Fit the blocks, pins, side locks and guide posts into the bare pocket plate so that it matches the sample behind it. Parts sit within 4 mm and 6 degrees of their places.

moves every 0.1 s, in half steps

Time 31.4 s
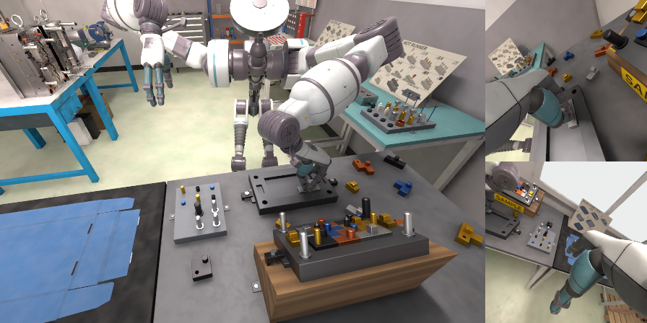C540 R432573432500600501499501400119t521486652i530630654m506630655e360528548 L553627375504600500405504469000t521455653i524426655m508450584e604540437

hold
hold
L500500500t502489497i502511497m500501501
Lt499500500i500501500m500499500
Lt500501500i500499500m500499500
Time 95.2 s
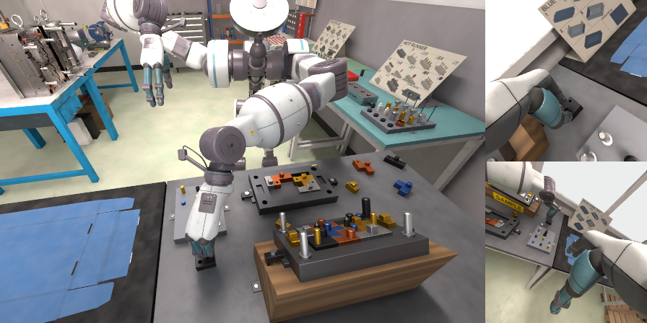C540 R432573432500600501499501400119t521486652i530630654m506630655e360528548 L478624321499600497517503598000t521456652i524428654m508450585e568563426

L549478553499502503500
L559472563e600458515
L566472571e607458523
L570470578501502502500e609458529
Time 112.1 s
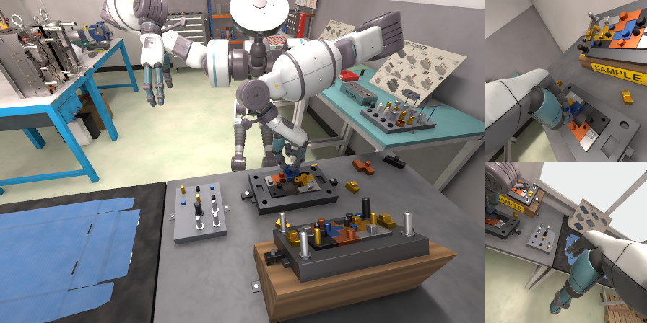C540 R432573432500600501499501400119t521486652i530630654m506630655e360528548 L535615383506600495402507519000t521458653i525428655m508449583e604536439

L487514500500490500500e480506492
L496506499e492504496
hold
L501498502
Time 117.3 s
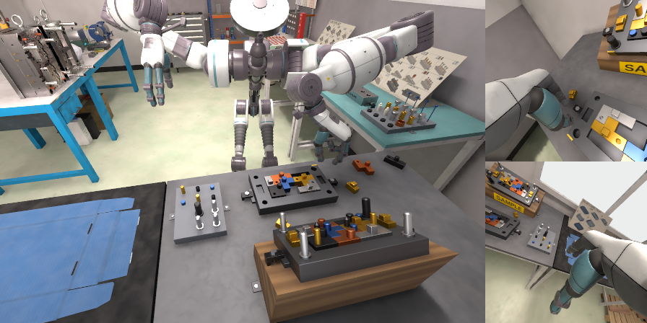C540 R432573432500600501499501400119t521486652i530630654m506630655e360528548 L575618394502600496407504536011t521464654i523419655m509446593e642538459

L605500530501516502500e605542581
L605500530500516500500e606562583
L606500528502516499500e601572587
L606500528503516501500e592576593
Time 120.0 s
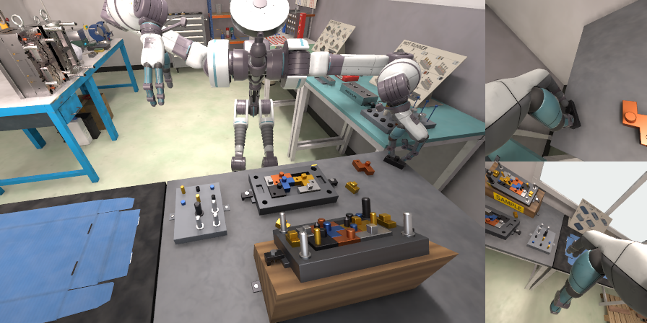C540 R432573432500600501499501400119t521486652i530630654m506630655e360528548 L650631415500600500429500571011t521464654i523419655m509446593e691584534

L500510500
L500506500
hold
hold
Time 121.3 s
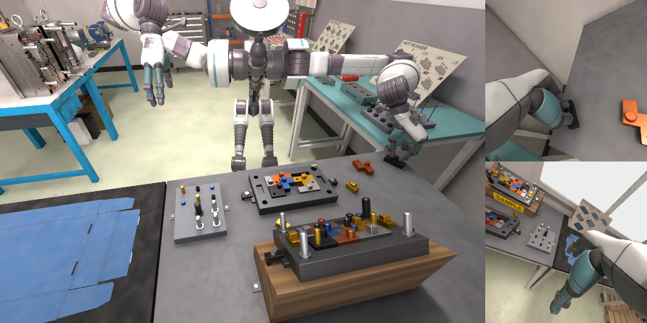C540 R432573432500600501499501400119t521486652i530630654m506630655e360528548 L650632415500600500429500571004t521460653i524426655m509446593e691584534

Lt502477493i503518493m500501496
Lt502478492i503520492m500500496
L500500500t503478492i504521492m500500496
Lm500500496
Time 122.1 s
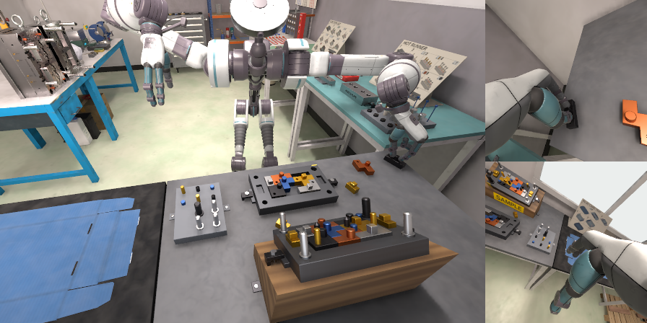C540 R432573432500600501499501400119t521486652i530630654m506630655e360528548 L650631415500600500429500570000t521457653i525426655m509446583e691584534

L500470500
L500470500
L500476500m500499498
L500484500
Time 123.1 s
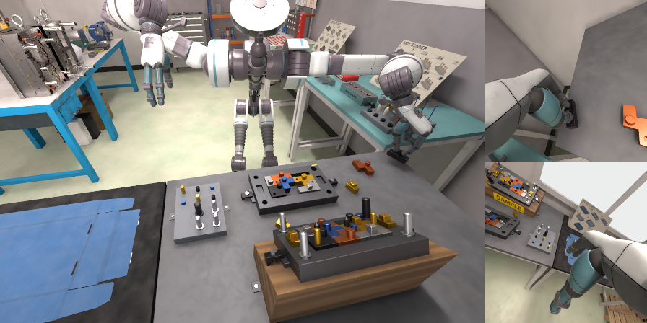C540 R432573432500600501499501400119t521486652i530630654m506630655e360528548 L650625415500600500429500571000t521456653i525426655m508447580e691584534

Lm500502502
Lm500502502
Lm500502502
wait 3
L487496504500506500500
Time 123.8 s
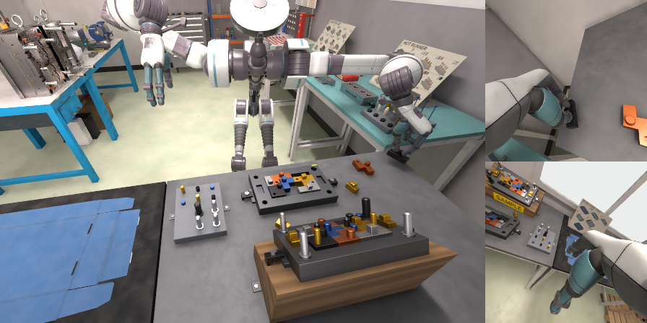C540 R432573432500600501499501400119t521486652i530630654m506630655e360528548 L650625415500600500429500571000t521456653i525426655m508450583e691584534

L473494507500512500500
L460492511499520498500
L451492512499526498500
L441490513500530500500
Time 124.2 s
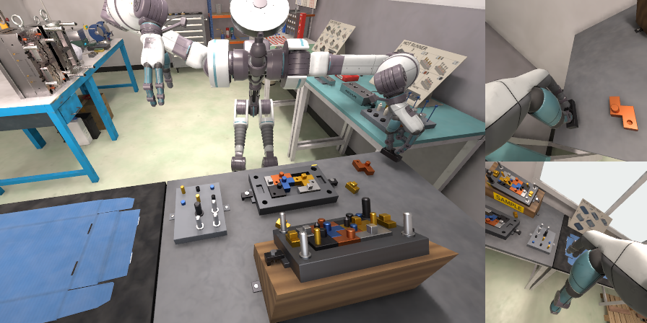C540 R432573432500600501499501400119t521486652i530630654m506630655e360528548 L642624417501600500439501579000t521456653i525426655m508450583e691584534

L435488513501532502500
L430486513500536500500
L430484511498538501500
L429482507499538503500
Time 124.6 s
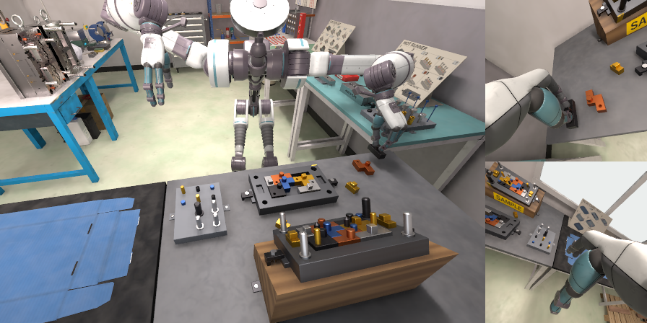C540 R432573432500600501499501400119t521486652i530630654m506630655e360528548 L628622420501600499461501592000t521456653i525426655m508450583e691583534

L430482505501536502500
L431484502500536500500
L432484499500538500500
L431484496501538502500
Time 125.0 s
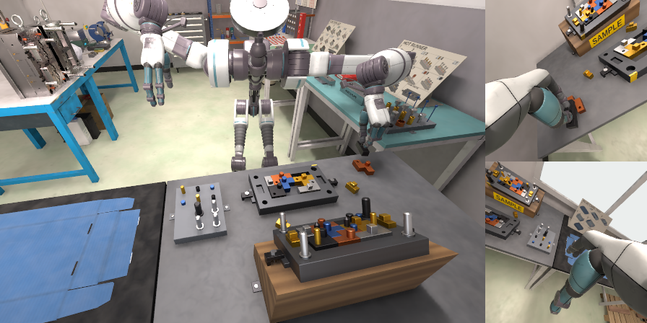C540 R432573432500600501499501400119t521486652i530630654m506630655e360528548 L613619420501600499487501599000t521456653i525426655m508450583e690581529

L430484494499538503500
L433488489499538503500
L434492486501538502500
L434494484501536502500
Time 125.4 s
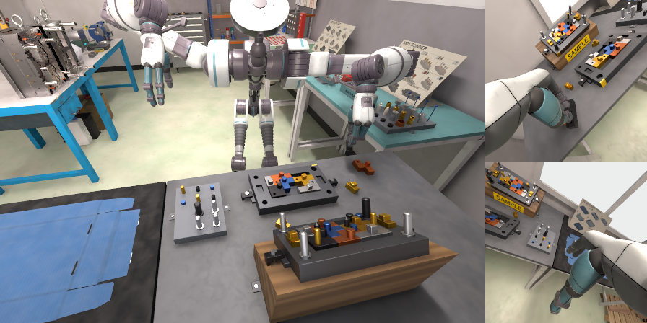C540 R432573432500600501499501400119t521486652i530630654m506630655e360528548 L599616418501600499515501599000t521456653i525426655m508450583e689579521

Re501500502 L435494482499536503500e489480455
L436496479499538503500
L435496477498538501500
L436500473500536500500
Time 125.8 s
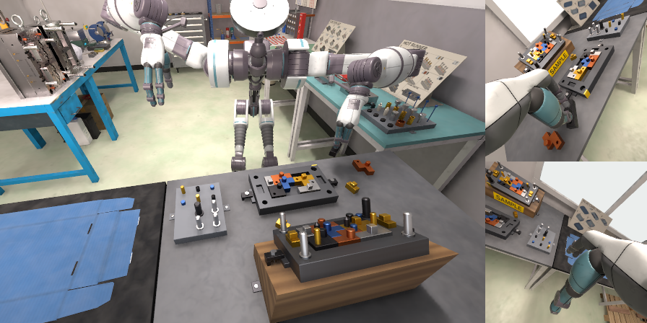C540 R432573432500600501499501400119t521486652i530630654m506630655e360528548 L585616414500600498541502591000t521456653i525426655m508450583e686575510

L437502468501536502500
L438502466499538503500
L438504466499538503500e473484437
L439504463499536503500
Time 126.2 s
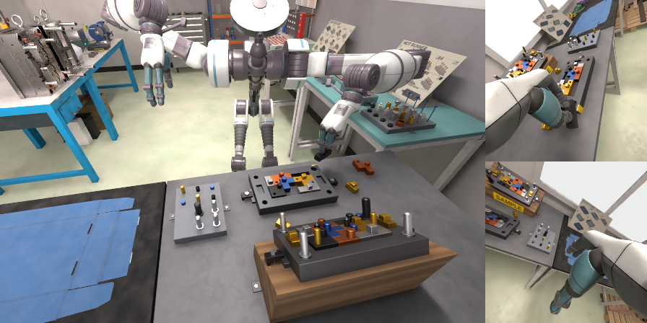C540 R432573432500600501499501400119t521486652i530630654m506630655e360528548 L572617408500600498564502577000t521456653i525426655m508450583e681572497

L438502460499536503500
L440504459498536501500
L444504458498536501500
L451504460501532502500
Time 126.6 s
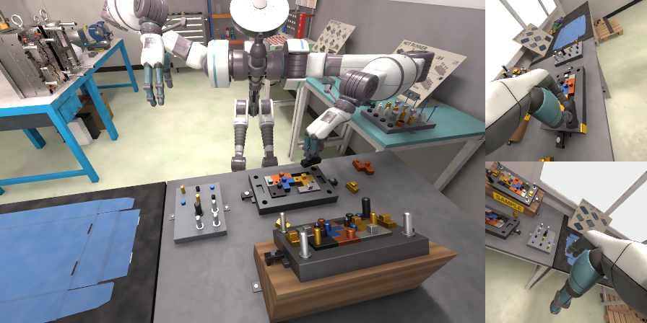C540 R432573432500600501499501400119t521486652i530630654m506630655e360528548 L559618399499600498582502557000t521456653i525426655m508450583e673571482

L456502464501528502500e463494445
L467500471498520501500e473496458
L477498480498514501500e480500471
L488500489500508500500
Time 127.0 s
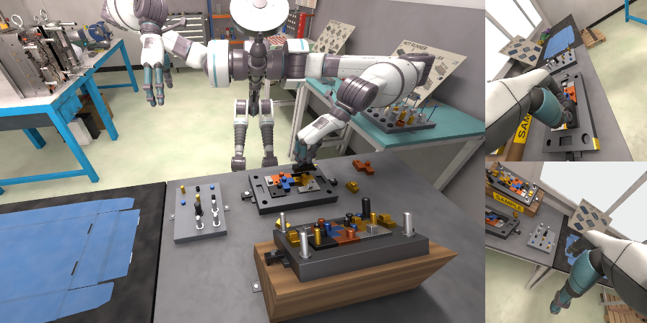C540 R432573432500600501499501400119t521486652i530630654m506630655e360528548 L551619393498600498590503543000t521456653i525426655m508450583e666570472

L494498494
hold
hold
hold
hold
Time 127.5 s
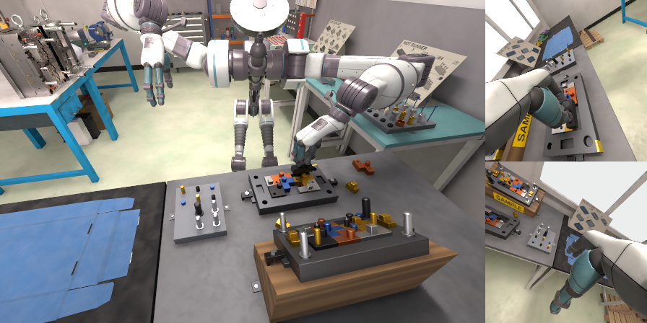C540 R432573432500600501499501400119t521486652i530630654m506630655e360528548 L551619392498600498591502542000t521456653i525426655m508450583e666571471

hold
L499508498
L499516498
L499518498
L500512500
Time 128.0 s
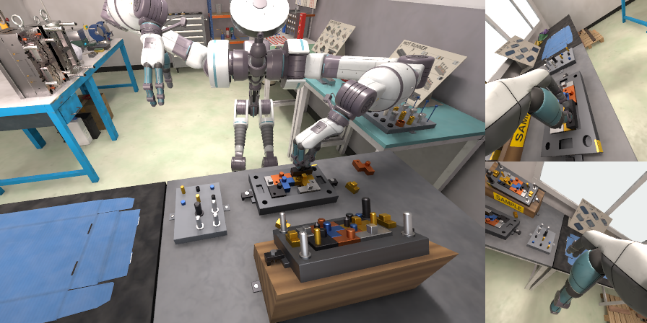C540 R432573432500600501499501400119t521486652i530630654m506630655e360528548 L551622391498600498591502542000t521456653i525426655m508450583e665572471

L498512501
L501514502
L500518500
L501522497
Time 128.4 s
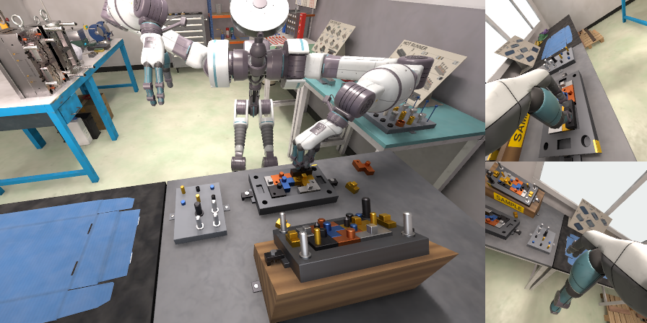C540 R432573432500600501499501400119t521486652i530630654m506630655e360528548 L550623392498600498591503542000t521456653i525427655m508450583e666573471

L501526497
L503528497
L503530495m500502502
L503532495
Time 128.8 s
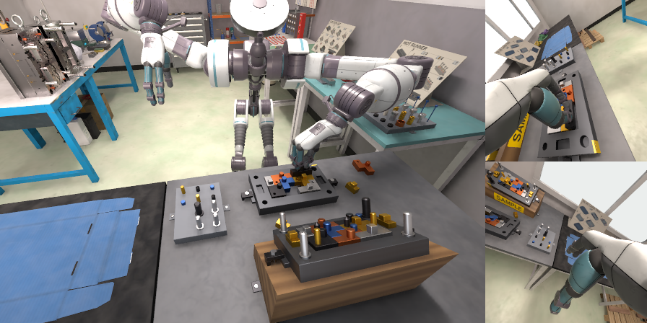C540 R432573433500600500499500400119t521486652i530630654m506630655e360528548 L550623392498600497591503542000t521457653i526427655m508450584e666573471

Li502516495m500502503
L504532492m500502503
Lt502485496
Lm500502502
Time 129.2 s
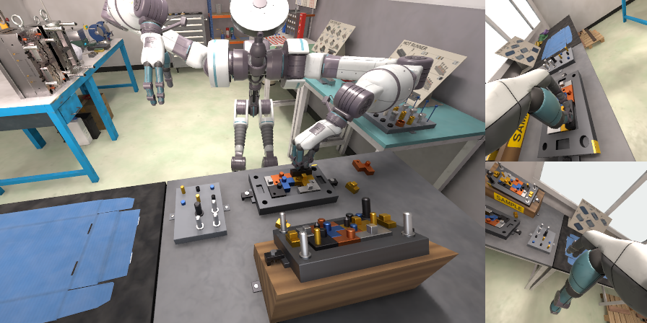C540 R432573433500600500499500400119t521486652i530630654m506630655e360528548 L550623392498600497591504542000t522457653i526427655m508453587e666573471

hold
hold
hold
L506522492e497494497
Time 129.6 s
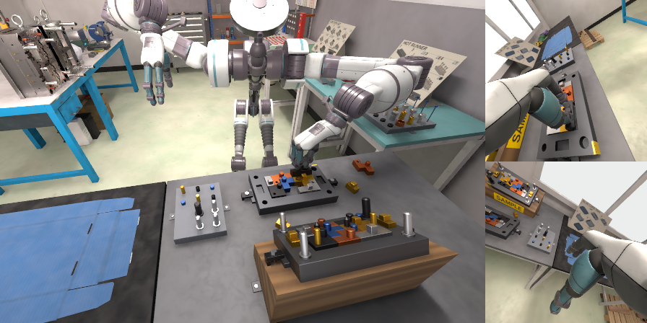C540 R432573433500600500499500400119t521486652i530630654m506630655e360528548 L550624392497600497591504542000t522459654i526429654m508454589e666574471

L506512492e497494497
L506500492m500501502e497496497
L504490494i501510496e500494500
L503484497i501511496m500501501
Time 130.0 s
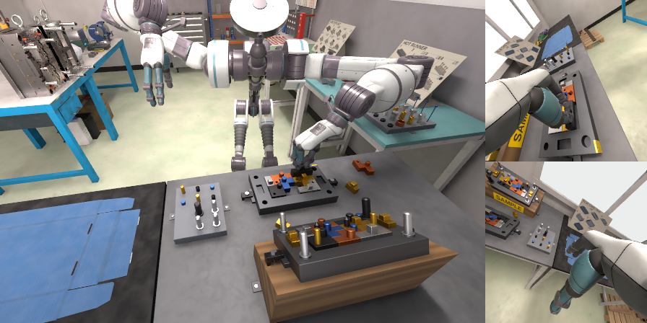C540 R432573432500600501499501400119t521486652i530630654m506630655e360528548 L550623391498600498591503542000t521458654i526428655m508455590e666572471

L501482502i501512496
Lt502485496
Lt503486496
hold
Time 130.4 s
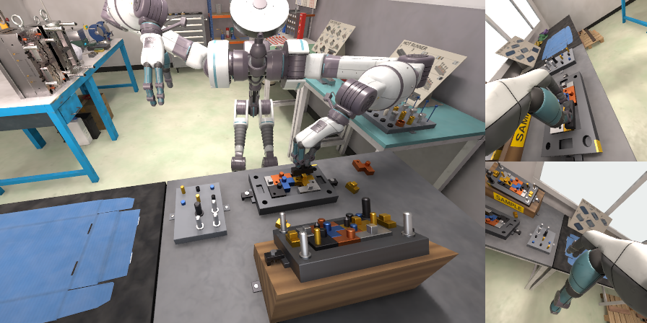C540 R432573432500600501499501400119t521486652i530630654m506630655e360528548 L551620392498600498591503542000t521457654i526426655m508455590e666571471

hold
hold
hold
L501498497508498506500
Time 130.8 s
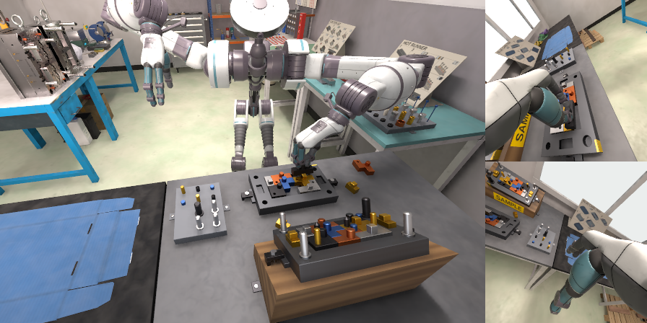C540 R432573432500600501499501400119t521486652i530630654m506630655e360528548 L551621392498600498591503542000t521457654i526426655m508455590e666571471

L503500495516496509500
L504502494519494513500
L504504494517494513500
L503502497511496509500
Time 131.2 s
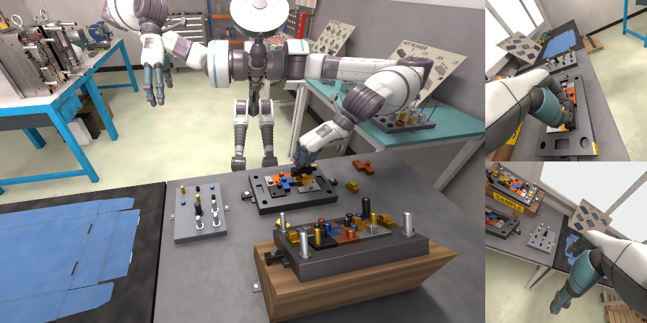C540 R432573432500600501499501400119t521486652i530630654m506630655e360528548 L551621391490599510589505546000t521457654i526426655m508455590e665574470

hold
hold
hold
hold
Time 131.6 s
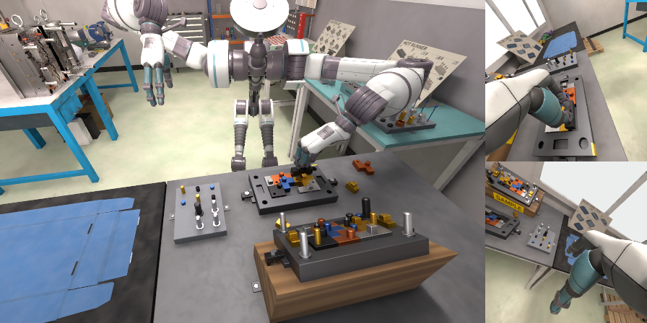C540 R432573432500600501499501400119t521486652i530630654m506630655e360528548 L551621391488599512588505546000t521457654i526426655m508455590e665575470

hold
L499504498508502499500
L498510494515504499500
L496510495
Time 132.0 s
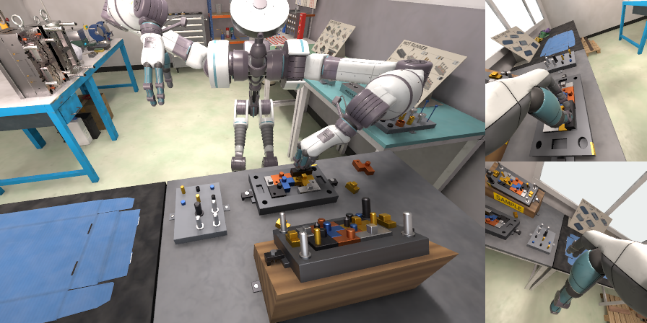C540 R432573432500600501499501400119t521486652i530630654m506630655e360528548 L551623391489598518589502545000t521457654i526426655m508455590e664575468

L499506496504500499500
L500502500
hold
hold
